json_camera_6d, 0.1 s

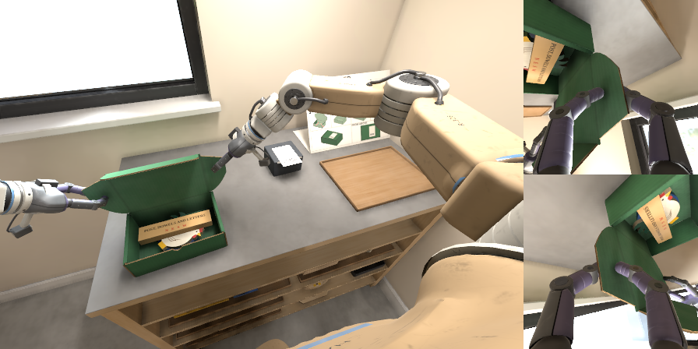R -125 -24 630, -66 49 57, -34 48 -81, 10, tips 0 -13 146, 0 13 147. L -414 54 548, 22 8 97, -88 -42 23, 15, tips 0 15 146, 0 -17 146. Base. Head -32 43. Camera 589, 0 -73 -69
{"right": {"position": [-0.125, -0.024, 0.630], "rotation": [0.672, 0.725, 0.152, -0.341, 0.485, -0.805], "gripper": 0.010, "thumb": [0.000, -0.013, 0.146], "index": [0.000, 0.013, 0.147]}, "left": {"position": [-0.414, 0.054, 0.548], "rotation": [-0.428, 0.904, 0.026, -0.876, -0.421, 0.233], "gripper": 0.015, "thumb": [0.000, 0.015, 0.146], "index": [0.000, -0.017, 0.146]}, "base": [0.000, 0.000, 0.000], "head": [-0.550, 0.752]}

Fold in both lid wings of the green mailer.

{"right": {"position": [-0.124, -0.024, 0.630], "rotation": [0.672, 0.725, 0.151, -0.340, 0.484, -0.806], "gripper": 0.000, "thumb": [0.000, -0.010, 0.146], "index": [0.000, 0.008, 0.147]}, "left": {"position": [-0.414, 0.054, 0.548], "rotation": [-0.428, 0.903, 0.027, -0.876, -0.422, 0.233], "gripper": 0.008, "thumb": [0.000, 0.011, 0.146], "index": [0.000, -0.013, 0.146]}, "base": [0.000, 0.000, 0.000], "head": [-0.549, 0.752]}
